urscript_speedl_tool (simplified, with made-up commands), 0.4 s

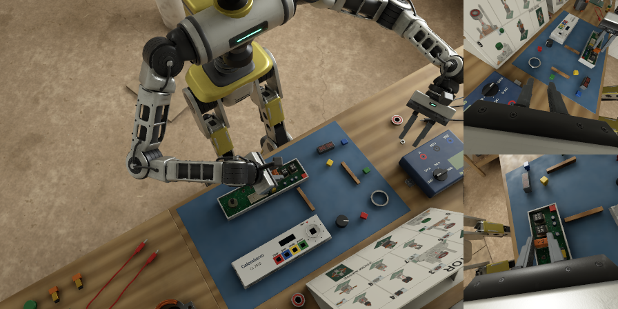R 39 1057 481, 52 78 34, 43 10 -90, 26. L 405 978 533, -49 64 -59, -77 0 64, 29. Base. Camera 1958, -8 89 46, 100 9 0

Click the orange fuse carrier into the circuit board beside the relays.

right: speedl(in_tool([-0.001, 0.006, 0.007, -0.03, 0.29, -0.18]), a=5)
right: rq_move(254)
left: speedl(in_tool([0.000, 0.000, 0.000, 0.00, 0.00, 0.00]), a=5)
left: rq_move(188)
set_base([0.000, 0.000, 0.000])
